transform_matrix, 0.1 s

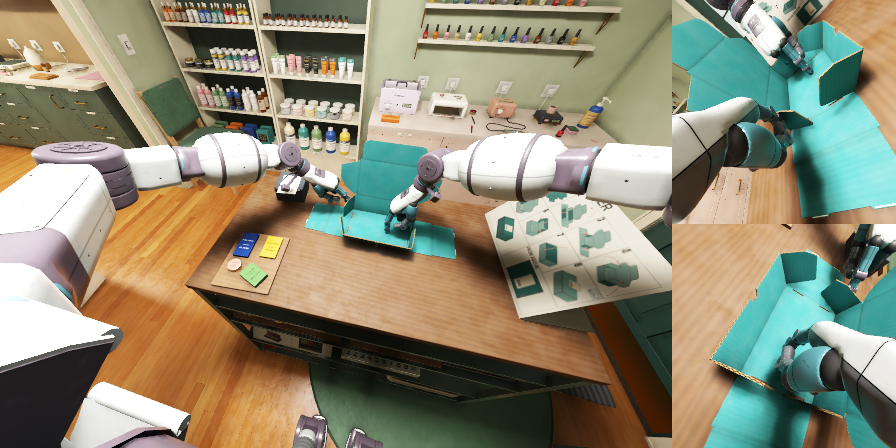R 686 -106 49, -4 -41 -91, 10 90 -41, 0, tips 45 96 117, 40 136 150, 8 50 80. L 756 214 53, 26 -5 -97, -21 97 -11, 0, tips 45 -96 117, 40 -135 150, 7 -50 80. Base. Head 14 49. Camera 109 20 660, 64 16 -75, 25 -97 0
right matrix: -0.994 0.102 -0.044 0.686 0.111 0.905 -0.412 -0.106 -0.002 -0.414 -0.910 0.049; gripper: 0.000; thumb: 0.045 0.096 0.117; index: 0.040 0.136 0.150; middle: 0.008 0.050 0.080
left matrix: -0.943 -0.213 0.257 0.756 -0.233 0.971 -0.049 0.214 -0.239 -0.106 -0.965 0.053; gripper: 0.000; thumb: 0.045 -0.096 0.117; index: 0.040 -0.135 0.150; middle: 0.007 -0.050 0.080
base: 0.000 0.000 0.000
head: 0.251 0.848

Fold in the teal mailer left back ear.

right matrix: -0.994 0.100 -0.045 0.686 0.110 0.894 -0.435 -0.107 -0.003 -0.438 -0.899 0.043; thumb: 0.044 0.096 0.117; index: 0.040 0.142 0.147
left matrix: -0.942 -0.092 0.323 0.767 -0.133 0.986 -0.106 0.176 -0.308 -0.142 -0.941 0.049; index: 0.041 -0.137 0.149
head: 0.249 0.846
